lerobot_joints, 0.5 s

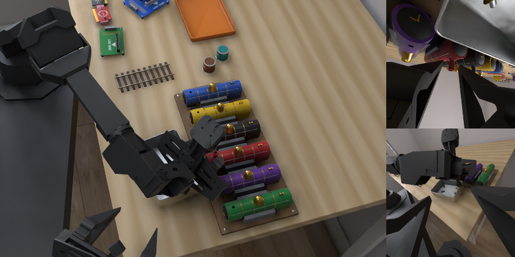R joints 56 -3 121 -16 -8 -161, 334 -54 167, 49 79 -36, 83 -55 -6, 66. L joints 56 47 54 -53 91 98, 490 126 66, 59 56 -58, -64 76 8, 26. Camera 373 -317 836, 9 55 -83, 100 -9 5
{"right_j1.pos": 55.8, "right_j2.pos": -2.9, "right_j3.pos": 121.4, "right_j4.pos": -15.6, "right_j5.pos": -7.8, "right_j6.pos": -161.5, "right_grip.pos": 100, "left_j1.pos": 55.9, "left_j2.pos": 46.7, "left_j3.pos": 54.2, "left_j4.pos": -53.1, "left_j5.pos": 91.2, "left_j6.pos": 98.4, "left_grip.pos": 39}

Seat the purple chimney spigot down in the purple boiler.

{"right_j1.pos": 55.8, "right_j2.pos": -2.9, "right_j3.pos": 121.4, "right_j4.pos": -15.6, "right_j5.pos": -7.8, "right_j6.pos": -161.5, "right_grip.pos": 100, "left_j1.pos": 55.9, "left_j2.pos": 46.3, "left_j3.pos": 52.1, "left_j4.pos": -51.8, "left_j5.pos": 93.8, "left_j6.pos": 93.1, "left_grip.pos": 58}
